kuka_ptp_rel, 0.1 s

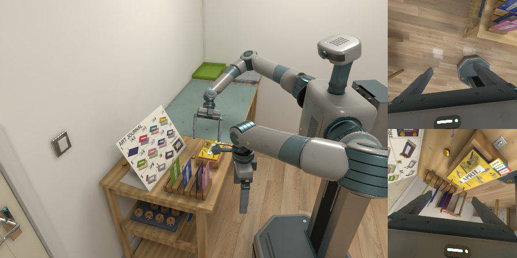R joints 101 65 -122 108 -40 38 -93, 564 -239 153, 12 75 -64, -97 -6 -25, 128. L joints 140 53 -134 124 113 -75 57, 473 311 289, 0 0 -100, 0 -100 0, 128. Torso joints 712. Base. Camera 612 986 1013, 1 -84 -55, -100 1 -4

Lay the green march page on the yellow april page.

R: PTP_REL {A1 2.21, A2 -2.92, A3 -1.29, A4 -0.53, A5 -1.56, A6 0.69, A7 0.69}
L: PTP_REL {A1 0.06, A2 0.01, A3 0.02, A4 0.00, A5 0.05, A6 -0.05, A7 -0.01}
